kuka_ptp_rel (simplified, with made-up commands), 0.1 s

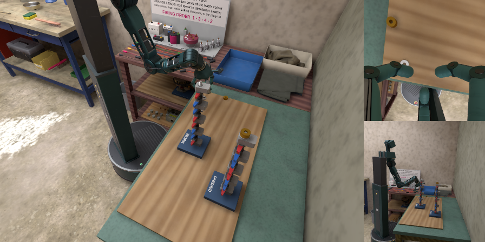R joints 68 20 104 44 -101 113, 321 -380 129, 13 -16 -98, -97 -24 -9, 43, tips 0 -30 137, 25 15 137, -26 15 136. Torso joints 703. Base. Camera -300 -1049 842, 39 56 -73, 83 -56 2

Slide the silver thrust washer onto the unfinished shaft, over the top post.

PTP_REL {A1 -2.10, A2 -0.30, A3 -2.94, A4 -1.13, A5 1.51, A6 0.86}
GRIP(43.1)
